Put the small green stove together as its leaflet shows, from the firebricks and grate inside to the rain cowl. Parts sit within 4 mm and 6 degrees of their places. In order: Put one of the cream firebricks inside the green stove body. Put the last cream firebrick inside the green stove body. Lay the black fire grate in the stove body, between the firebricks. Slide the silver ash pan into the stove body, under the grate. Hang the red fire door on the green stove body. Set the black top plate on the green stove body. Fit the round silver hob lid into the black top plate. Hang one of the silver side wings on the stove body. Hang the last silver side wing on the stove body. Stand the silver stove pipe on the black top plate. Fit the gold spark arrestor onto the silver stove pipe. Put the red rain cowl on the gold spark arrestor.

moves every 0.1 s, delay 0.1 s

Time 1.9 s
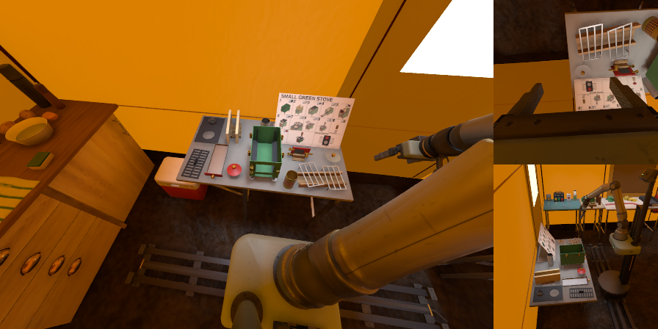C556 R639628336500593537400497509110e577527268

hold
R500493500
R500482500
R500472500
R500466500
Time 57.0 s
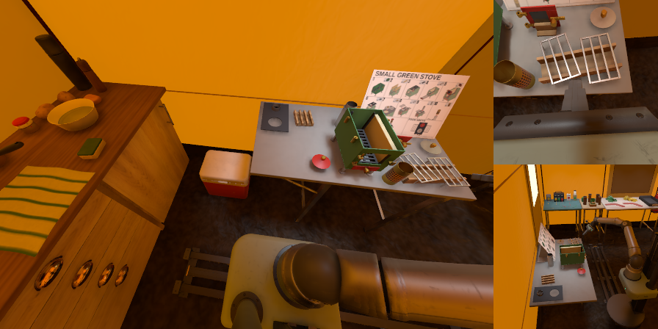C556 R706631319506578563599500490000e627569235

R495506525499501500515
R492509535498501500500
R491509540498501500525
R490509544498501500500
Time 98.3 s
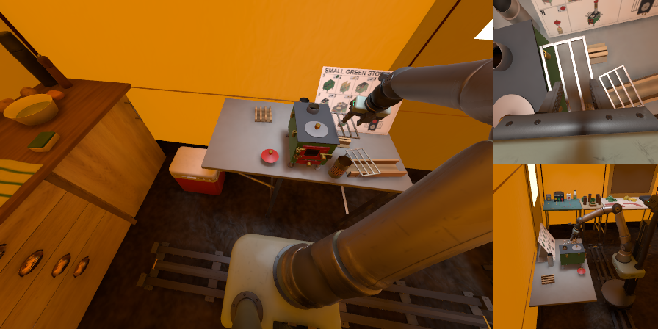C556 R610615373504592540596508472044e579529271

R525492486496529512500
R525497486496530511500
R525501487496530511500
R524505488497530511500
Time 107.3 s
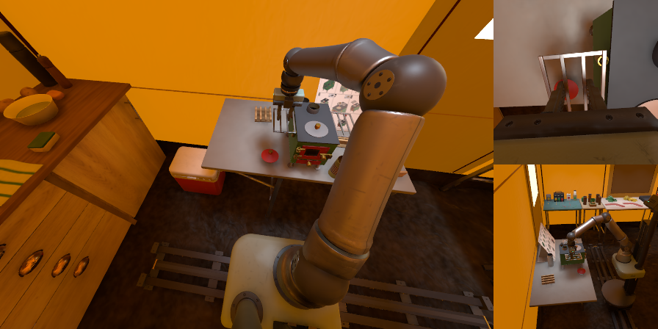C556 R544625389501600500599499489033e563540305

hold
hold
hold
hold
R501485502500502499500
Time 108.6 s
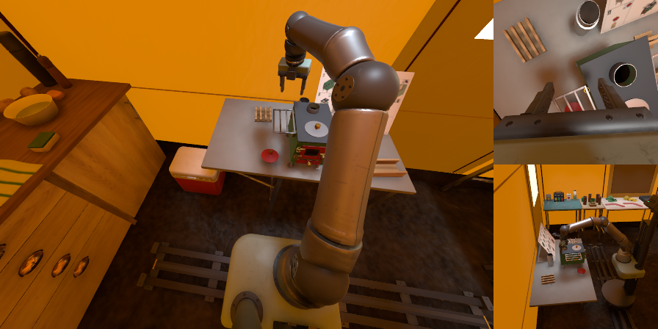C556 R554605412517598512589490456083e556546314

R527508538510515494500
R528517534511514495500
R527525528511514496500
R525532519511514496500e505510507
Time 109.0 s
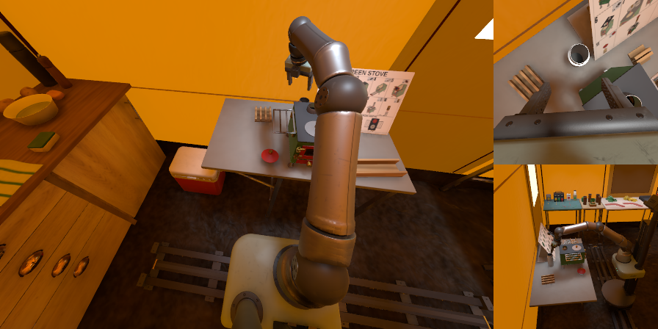C556 R566610428529593522576492435083e554557324

R521536512511513496500e505502501
R516531507510510497500e502499499
R510524504508507498500
R505512501504504499500
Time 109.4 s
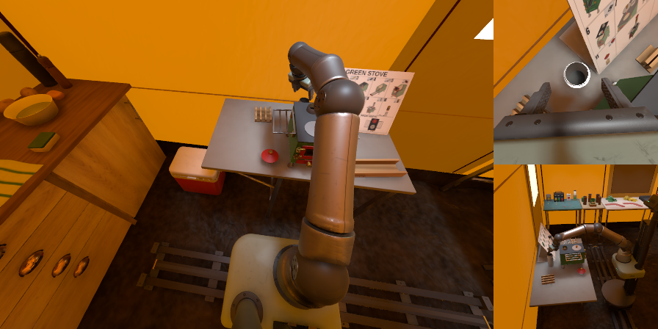C556 R575625433538588529563499422083e555560326

R501503500
hold
hold
R504510502
R508520505
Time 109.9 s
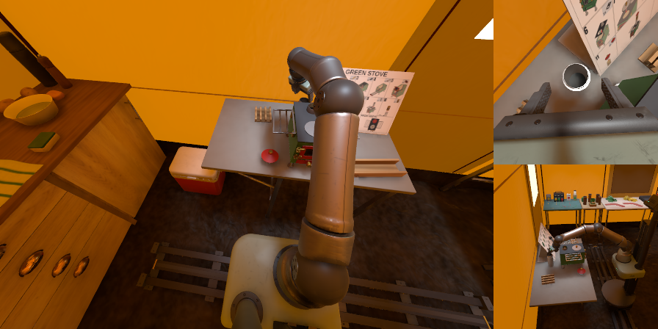C556 R576627433539587530561500421083e555560326

R509522507
R507516506
R505511504
R504508503
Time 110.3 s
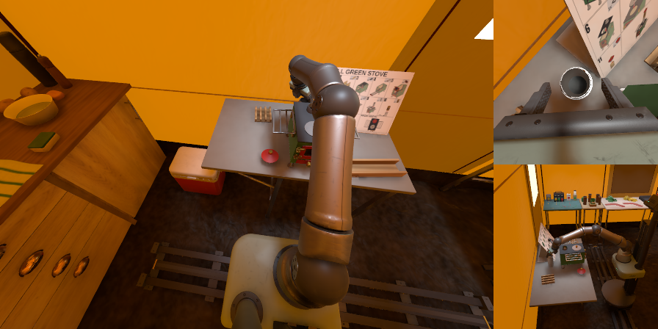C556 R579635436539587530561500421083e556565329

R502504501
hold
R500500500
R500500500500500500460
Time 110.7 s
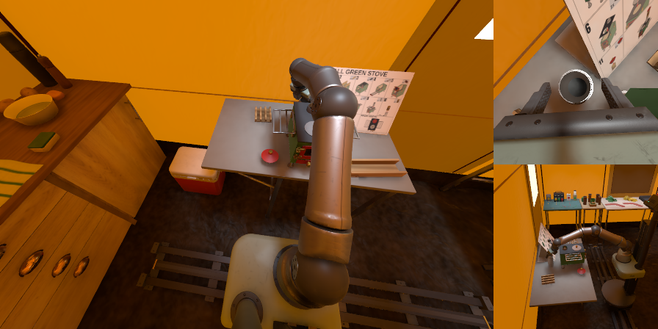C556 R580637436539587530561500421083e557567330

R500500500500500500460
R500500500500500500460
R500501501500500500490
R500501500501500500490
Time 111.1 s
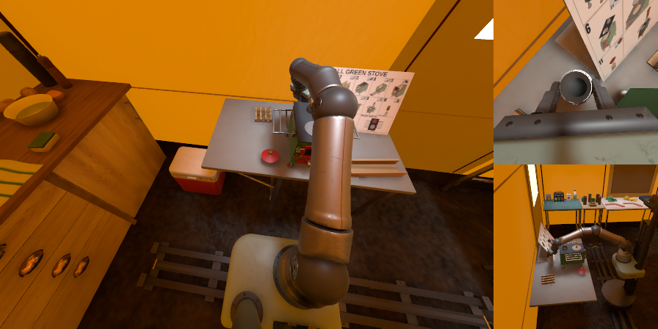C556 R580637436539587530561500421051e557567330

R500501500501500500490
hold
R500501501
hold
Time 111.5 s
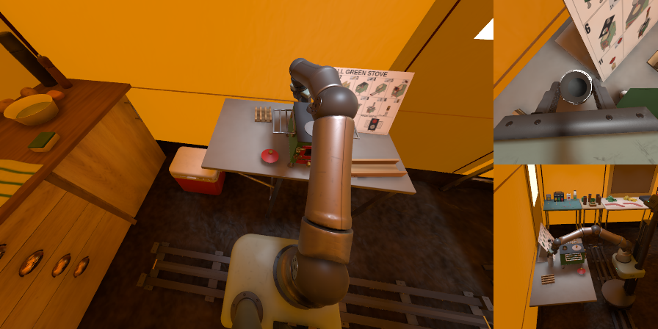C556 R580637436540587530561500420052e557567330

hold
hold
R500487501
R500473500
R499460499500498500500
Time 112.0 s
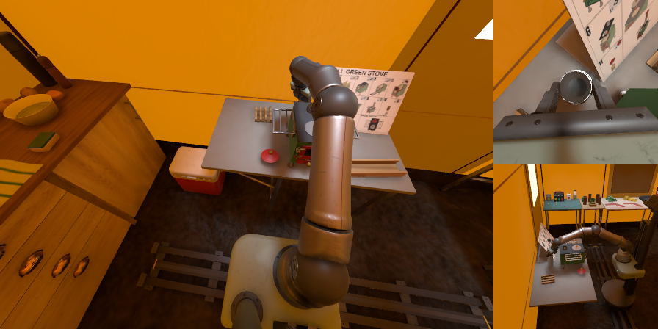C556 R580633436539587530561500421052e556566330

R497454500499495500500
R496451498499493500500
R495450496500491500500
R495451493500489501500
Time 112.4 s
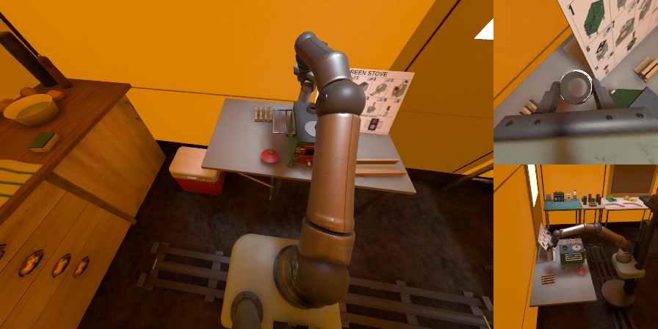C556 R579616436537587532566500425052e556561326

R495452491499488501500
R496452487499488500500e508482484
R497455484500488500500
R499458476500487501500
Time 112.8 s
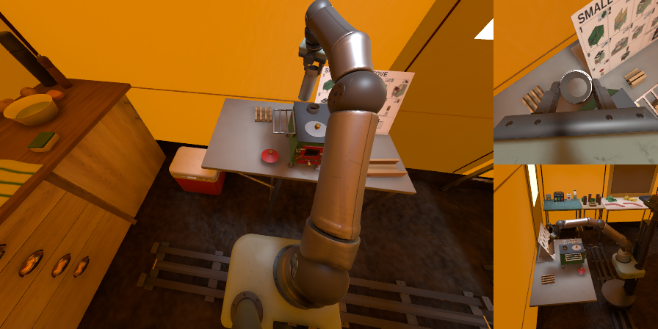C556 R576592431529588538580500440052e559553320

R499464469500486501500
R501473462500486500500
R502483456501486500500
R501493454501486500500
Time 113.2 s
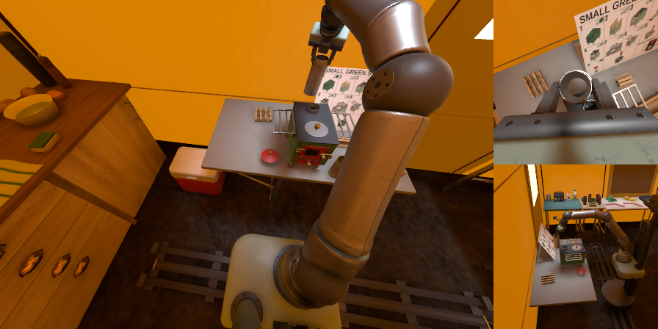C556 R576578416520588544591500458052e563539303

R501500455501486499500
R501505465500489499500
R500506475500492500500
R500505488500495500500
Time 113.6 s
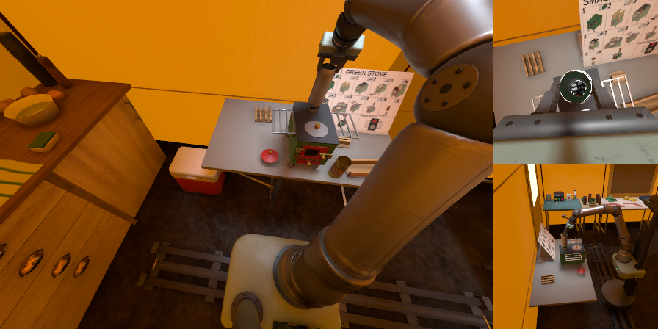C556 R577578399512587548597500476052e563527281

R500501495
R500500500
hold
hold
hold
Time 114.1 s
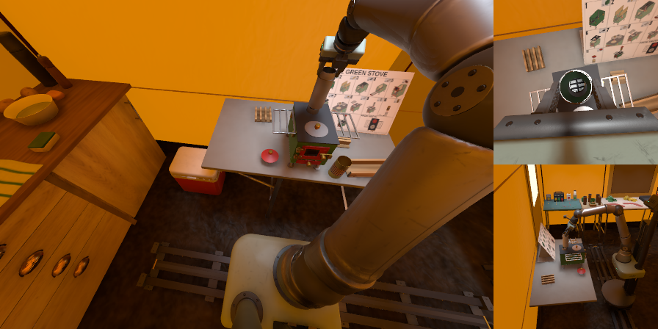C556 R577579396511587548598500479052e562525278

R501505505
R501511509
R501514507
R500513501
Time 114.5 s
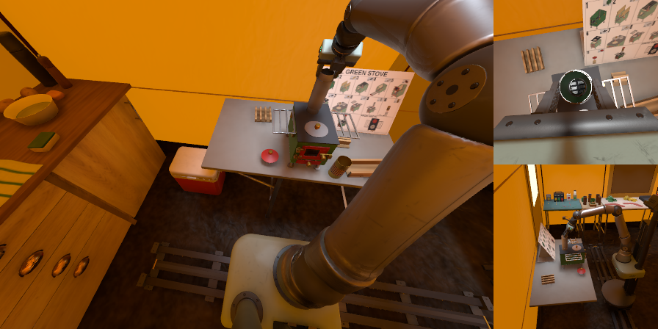C556 R577583399511587548598500479052e563526280

R500513499
R500513499
R500507500
hold
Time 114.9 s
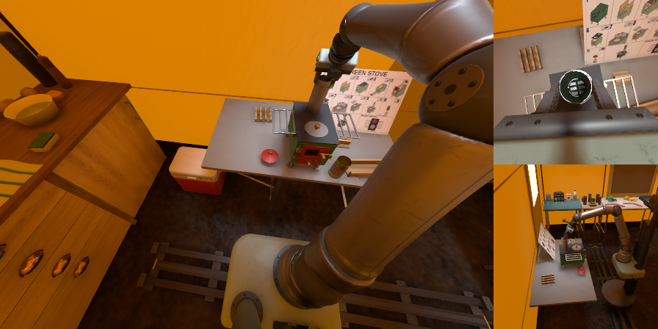C556 R577588399511587549598500479052e563527281

hold
R500500500500500500528
hold
hold
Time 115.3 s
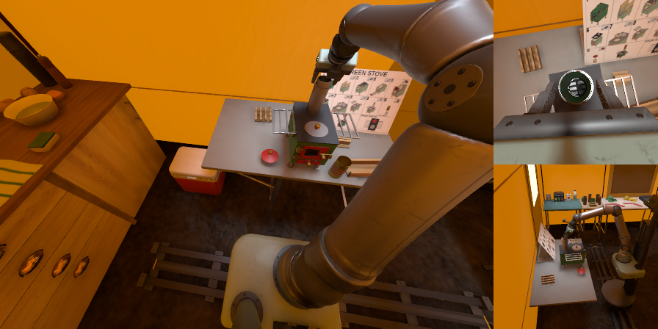C556 R577588399511587548598500479079e563527281

hold
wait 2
R498487493
R497477485
R499481477500497500500
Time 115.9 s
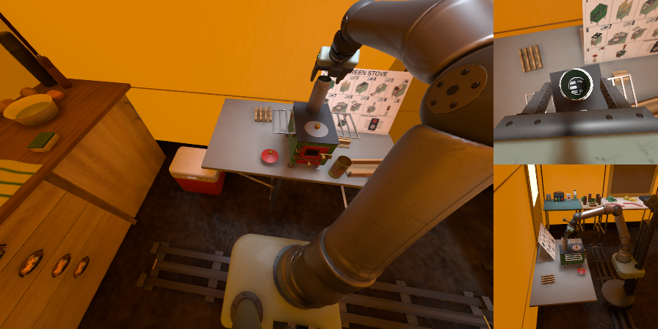C556 R576585397511587549598500479080e563526279

R504494472498493500500
R509507464497490500500
R513519459497488500504
R516525457498488500500
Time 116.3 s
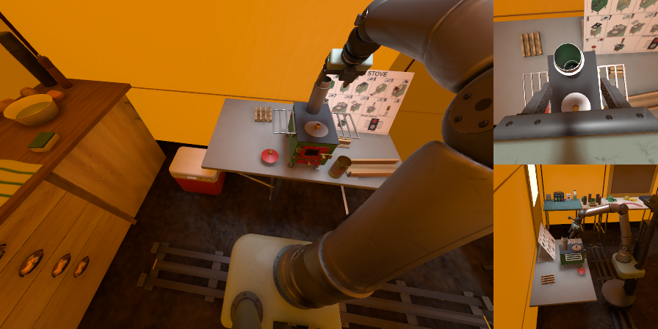C556 R579584383505588547600499491080e558522269

R517526457498488500500
R517527458498488500500
R518529459498488500505
R519530461498489500500
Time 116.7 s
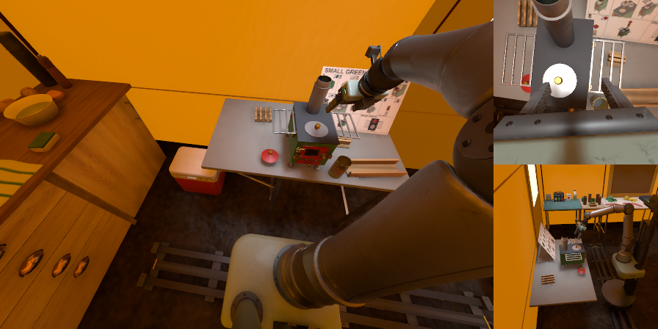C556 R586596364497589545600499509089e551520259

R521531463498489500500
R523534466499489500500
R524537469499489500500
R524539475499490500500
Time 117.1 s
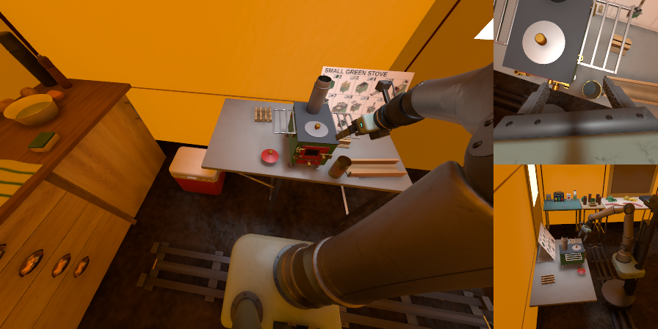C556 R596611348489590543597500525089e552520257

R524541481499490500500e537507506
R523544488499490500500
R522544494500491500500
R514537501500492500500
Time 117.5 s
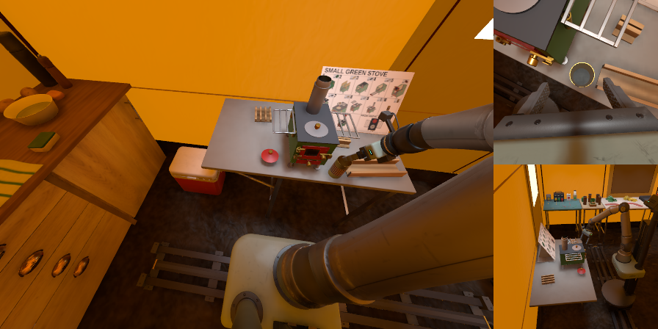C556 R605627340483590540592500538089e568523260

R507527504500494499500
R502515503
hold
R499500500500500500500
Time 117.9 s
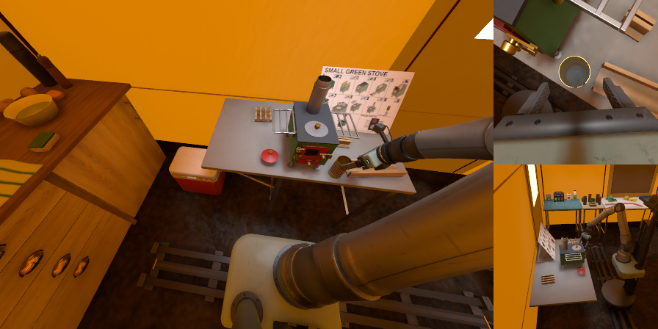C556 R609640341480590539588500547089e581528263

hold
R500500500
hold
R499505502
R496515506
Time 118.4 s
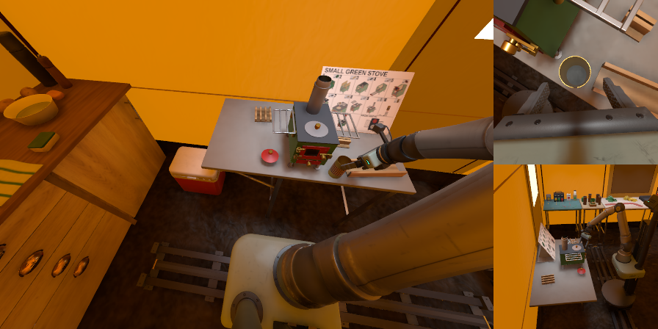C556 R609640341480590539588500547089e581528263

R494524510
R494527512
R494525511
R496520508
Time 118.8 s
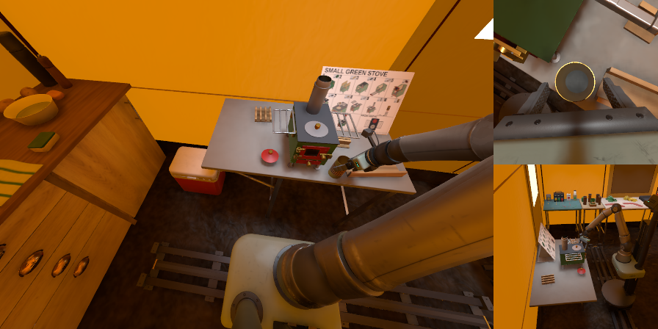C556 R607651346480590538588500547089e587531268

R497514506
R498510505
R498506503
hold
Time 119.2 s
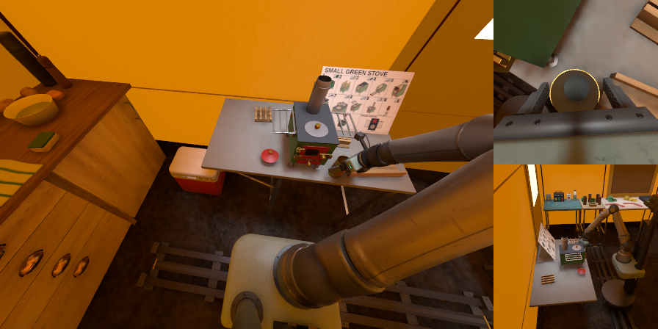C556 R605657348480590538588500547089e592535272

hold
R500500500500500501460
R500501500500500501460
R500501500500500500460
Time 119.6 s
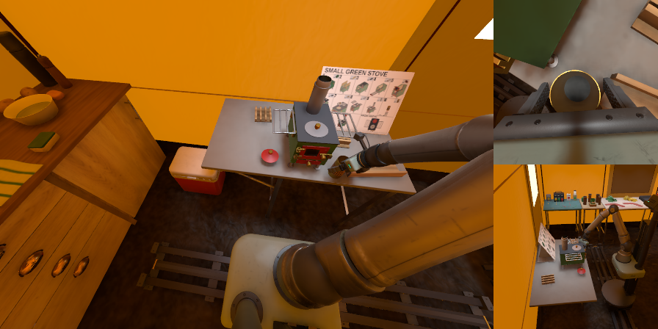C556 R605657348479590538588501547089e592536272

hold
R500500500
R501500500500500500460
R500500500500500500460
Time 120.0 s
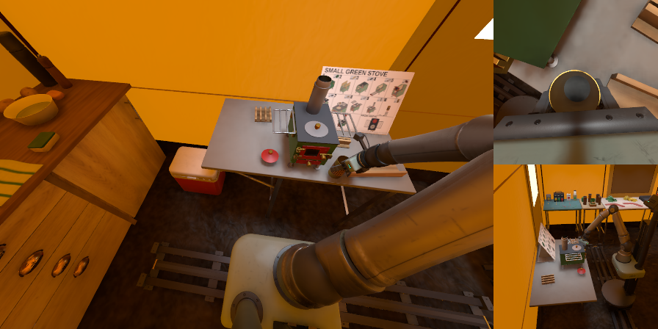C556 R605657348479590538588501547057e592536272

R500500500500500500490
R500500500500500500490
R500500500500500500490
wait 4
R500486500
R500470499
R500459494500502500500
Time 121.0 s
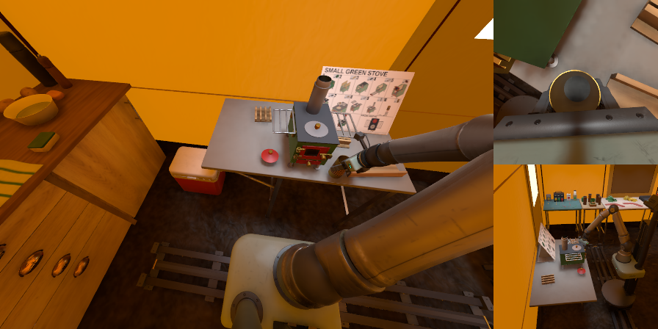C556 R605655348479590539588500547058e591535271

R501454490500504500500
R502450489500505500500
R502449490499506500500
R501449494499507500500
